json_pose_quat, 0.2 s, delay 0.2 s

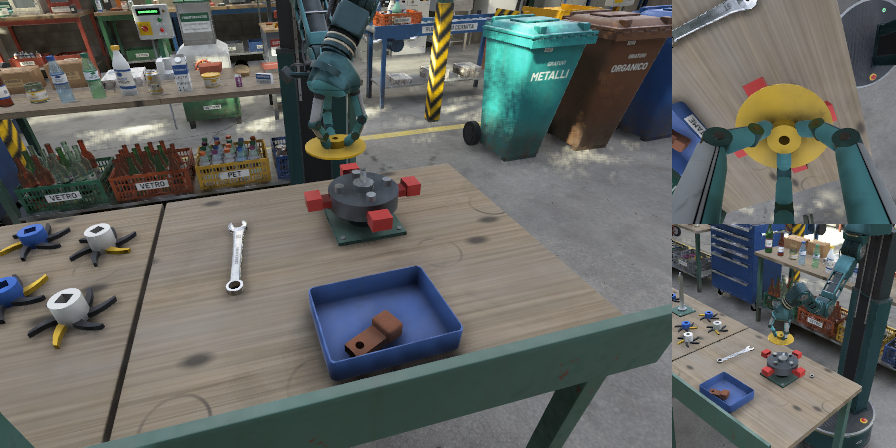R 559 127 192, 0 -1 -100, -80 60 -1, 31, tips 0 -24 152, 20 12 152, -21 12 152. Base. Camera 1281 190 478, -82 -8 -57, -7 100 -3
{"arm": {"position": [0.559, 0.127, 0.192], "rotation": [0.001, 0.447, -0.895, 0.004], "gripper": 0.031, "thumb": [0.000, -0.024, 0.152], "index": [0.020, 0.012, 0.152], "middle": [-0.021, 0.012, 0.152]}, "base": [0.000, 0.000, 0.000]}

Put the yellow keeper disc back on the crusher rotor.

{"arm": {"position": [0.575, 0.185, 0.168], "rotation": [0.002, 0.499, -0.867, 0.002], "gripper": 0.016, "thumb": [0.000, 0.003, 0.138], "index": [-0.014, -0.008, 0.128], "middle": [0.011, -0.007, 0.130]}}
